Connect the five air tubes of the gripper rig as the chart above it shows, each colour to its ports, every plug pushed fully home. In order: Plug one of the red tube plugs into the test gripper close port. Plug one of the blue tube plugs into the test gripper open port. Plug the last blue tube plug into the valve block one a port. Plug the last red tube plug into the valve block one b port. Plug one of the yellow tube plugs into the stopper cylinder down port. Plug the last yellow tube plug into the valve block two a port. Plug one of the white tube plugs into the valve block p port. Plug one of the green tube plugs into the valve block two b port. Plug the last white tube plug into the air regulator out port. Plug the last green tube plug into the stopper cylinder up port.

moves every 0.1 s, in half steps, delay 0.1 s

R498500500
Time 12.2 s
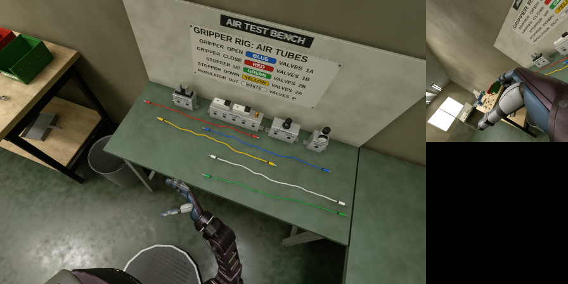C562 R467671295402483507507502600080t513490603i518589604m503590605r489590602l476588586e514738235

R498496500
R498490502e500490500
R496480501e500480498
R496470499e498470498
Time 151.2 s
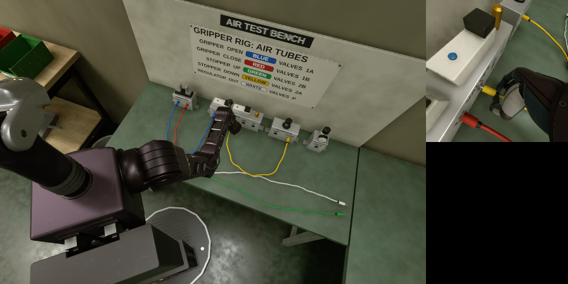C562 R525754409476587544585540466000t514530590i516545591m505537553r491536547l482535543e492699333

R504496523
R503496525
R505496525
R505494527
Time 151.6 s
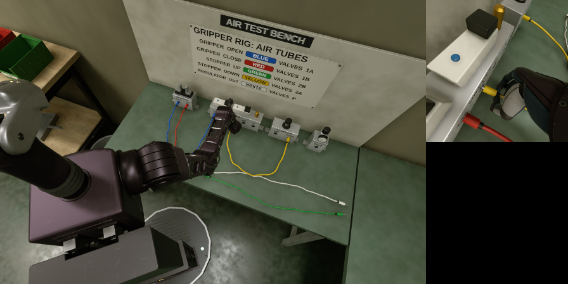C562 R525754409477587544585540466000t513531589i516546591m505537553r491536547l482535543e492698335

hold
hold
hold
R503496517
R500496508
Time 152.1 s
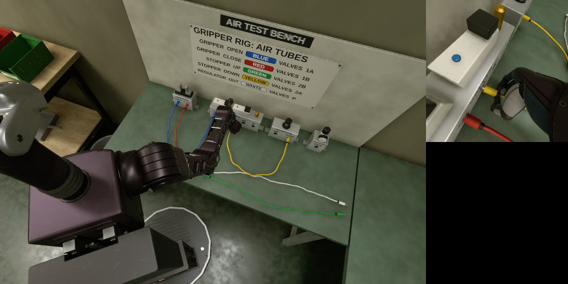C562 R525754410477587544585540465000t512531589i516546591m505537553r491536547l482535543e492698336

R498496502
R496496499
R496498499
R496498499
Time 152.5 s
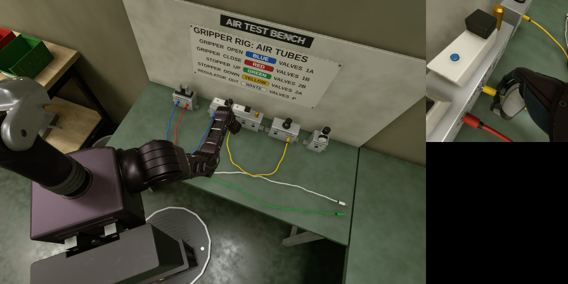C562 R525754409477586544585540466000t513531589i516546591m505537553r491536547l482535543e492699334

hold
hold
R495498503
R495498505
R498496510
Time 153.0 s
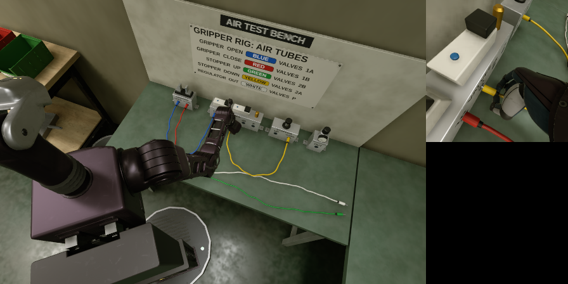C562 R525754409477587544585540466000t513531589i517546591m505537553r491536547l482535543e492699333

R499496514
R500496518
R502496521
R504496523
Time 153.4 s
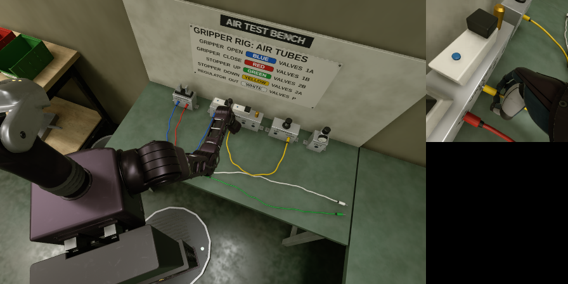C562 R525754409476587544585540466000t513531589i516546591m505537553r491536547l482535543e492698335

R502498521
R502496519
R502496521
R502494521
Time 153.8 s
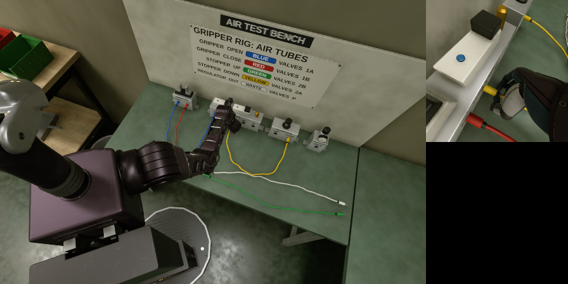C562 R525754410476587544585540466000t513531589i516546591m505537553r491536547l482535543e492698336

hold
R504496519
hold
R504498519
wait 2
R502496519
